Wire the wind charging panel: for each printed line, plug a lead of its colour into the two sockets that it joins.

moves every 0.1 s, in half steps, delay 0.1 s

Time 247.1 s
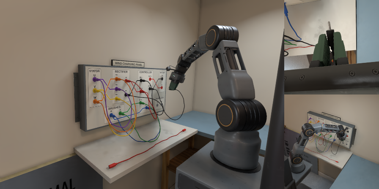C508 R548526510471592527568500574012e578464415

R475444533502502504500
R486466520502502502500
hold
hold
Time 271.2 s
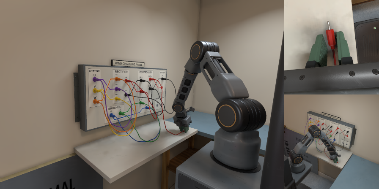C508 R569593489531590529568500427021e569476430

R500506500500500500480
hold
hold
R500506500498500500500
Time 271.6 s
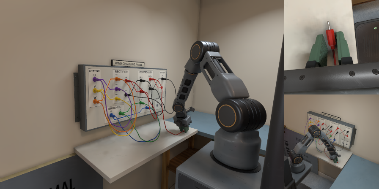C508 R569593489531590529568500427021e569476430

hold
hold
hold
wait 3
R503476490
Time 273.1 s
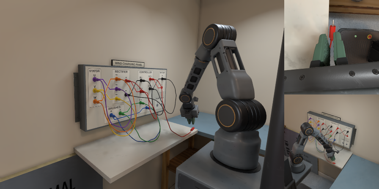C508 R577573478532589533587486453002e576462409

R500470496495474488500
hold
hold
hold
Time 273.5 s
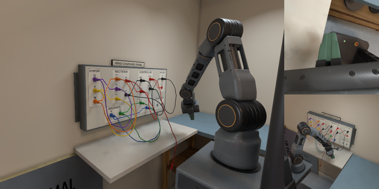C508 R576568478533587536592479467000e577461406

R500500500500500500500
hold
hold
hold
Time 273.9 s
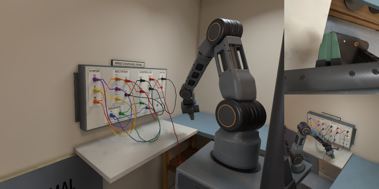C508 R576568478533587536592479467000e577461406

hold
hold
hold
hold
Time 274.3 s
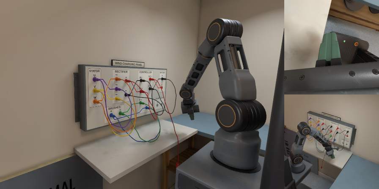C508 R576568478533587536592479467000e577461406

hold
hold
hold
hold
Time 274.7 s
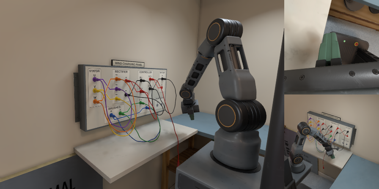C508 R576568478533587536592479467000e577461406

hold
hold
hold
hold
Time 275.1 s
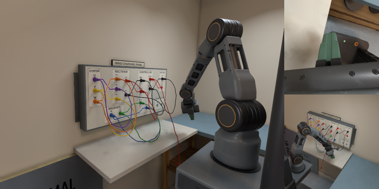C508 R576568478533587536592479467000e577461406

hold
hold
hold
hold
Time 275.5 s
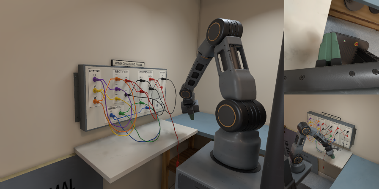C508 R576568478533587536592479467000e577461406

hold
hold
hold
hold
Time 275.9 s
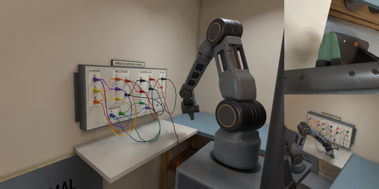C508 R576568478533587536592479467000e577461406

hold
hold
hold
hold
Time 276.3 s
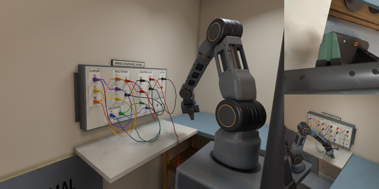C508 R576568478533587536592479467000e577461406

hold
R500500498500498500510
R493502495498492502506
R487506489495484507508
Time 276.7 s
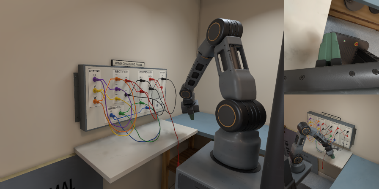C508 R576568478533587536592479467000e577461406

R480510484491476509500
R476512480489470509503
R474512479487468509500
R473514477485466510505
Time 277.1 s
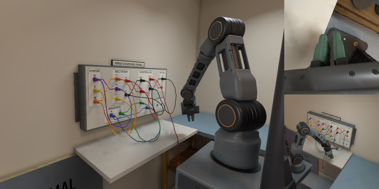C508 R573570474522591535597483484011e577460404

R473514477485466510500
R473512477485466508504
R473512475485466506500
R475512474485466506504
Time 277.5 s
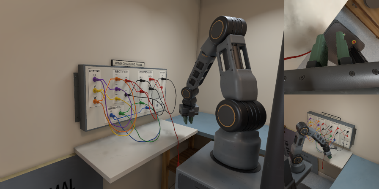C508 R567572469508595529599489510020e578460403

R475512476484466504500
R475512476484466504504
R475512474484464504500
R477514474484466502500
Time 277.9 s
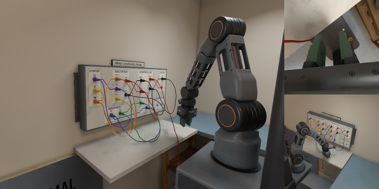C508 R562575464499598519594494535028e577460404

R475520476484466498500
R472526479484466498500
R470534481488470497500
R472538483491476495503
